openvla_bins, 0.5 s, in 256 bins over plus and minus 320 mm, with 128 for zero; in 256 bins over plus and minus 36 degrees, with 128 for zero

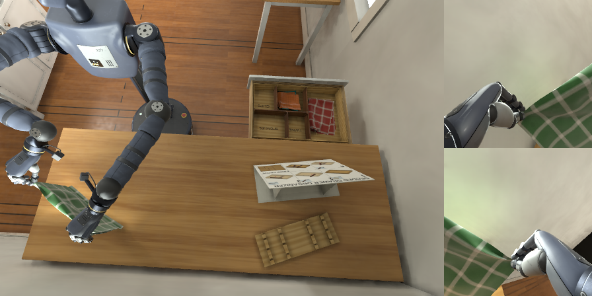R -722 126 769, -31 63 71, -53 51 -68, 0, tips 15 38 125, 20 52 126, 4 51 125, -13 47 122, -28 49 109. L -487 295 719, -31 63 71, 54 -50 68, 0, tips 14 -39 125, 22 -51 126, 4 -51 126, -12 -47 122, -28 -49 109. Base. Camera 1202, 1 -30 -95

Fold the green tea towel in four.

135 122 138 128 128 128 0 128 128 128 128 128 128 128 128 128 128 128 128 128 128 128 135 122 138 128 128 128 0 128 128 128 128 128 128 128 128 128 128 128 128 128 128 128 128 128 128
